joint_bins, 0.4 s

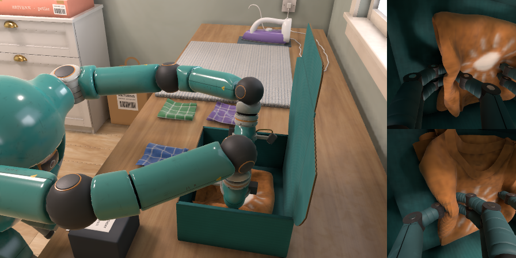R joints 129 41 -76 49 109 -85 -55, 686 -47 786, -2 32 -95, -3 95 32, 4, tips 0 -8 142, 12 12 145, -12 13 145. L joints 125 44 -68 53 -79 90 -51, 686 84 787, 0 -27 -96, 3 -96 27, 3, tips 0 10 143, 12 -10 145, -12 -11 144. Torso joints 231. Base. Camera 728 -644 1382, -20 83 -53, 97 23 0

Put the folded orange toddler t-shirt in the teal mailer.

130 126 126 125 126 124 128 86 128 110 132 128 144 131 128 144 131 130 127 126 128 126 131 129 87 128 148 132 128 114 131 128 114 130 128 128 128 128
